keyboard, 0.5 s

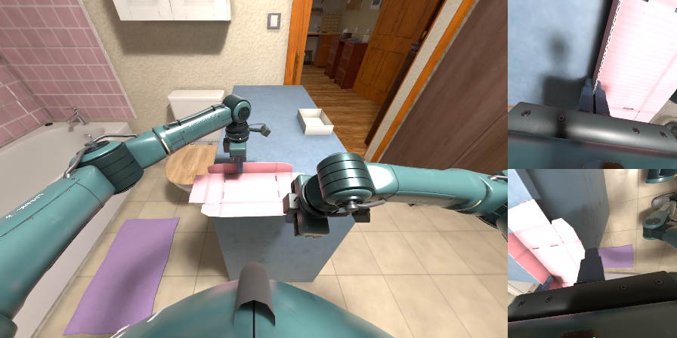R 88 370 234, -17 94 30, -4 30 -95, 0. L -47 398 446, -1 100 0, 3 0 -100, 1. Base. Head 0 42. Camera 1289, 0 67 74, 100 0 0

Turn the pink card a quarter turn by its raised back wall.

L> d2 f6 s1 x1
